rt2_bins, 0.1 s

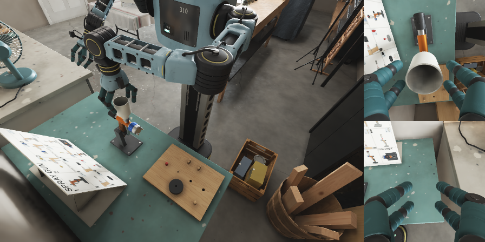R 380 -440 1070, 71 3 -71, 3 -100 -1, 36, tips 19 -26 131, 19 26 131, -19 26 131, -19 -26 131. L 451 15 1121, 0 1 -100, -100 6 0, 67, tips 19 41 131, 19 -41 131, -19 -41 131, -19 41 131. Base. Camera 677 471 1559, -53 -40 -75, -64 77 4

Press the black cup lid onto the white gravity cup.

0 128 128 128 128 128 128 172 128 128 128 128 128 128 128 128 128 128 128 128 128 133 132 128 128 132 102 128 128 128 128 128 128 128 128 128 128 128 128 128 128 128
